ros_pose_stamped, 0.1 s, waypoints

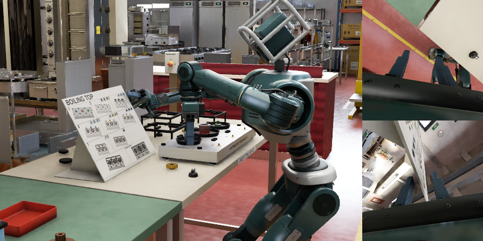R 623 -258 1059, 52 82 25, -79 35 50, 36. L 384 363 1012, 0 0 -100, 0 -100 0, 53. Base. Camera 477 1924 1362, -4 -98 -18, -100 4 0
right_pose: {position: {x: 0.6226, y: -0.2582, z: 1.0587}, orientation: {x: -0.140, y: 0.596, z: 0.552, w: 0.567}}
right_gripper: {position: 0.0364}
left_pose: {position: {x: 0.3842, y: 0.3630, z: 1.0119}, orientation: {x: -1.000, y: -0.001, z: 0.000, w: 0.002}}
left_gripper: {position: 0.0529}
base: {forward: 0.0000, left: 0.0000, turn_left: 0.000}

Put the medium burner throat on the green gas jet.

right_pose: {position: {x: 0.6280, y: -0.2484, z: 1.0617}, orientation: {x: -0.143, y: 0.598, z: 0.551, w: 0.564}}
base: {forward: 0.0000, left: -0.0003, turn_left: -0.001}
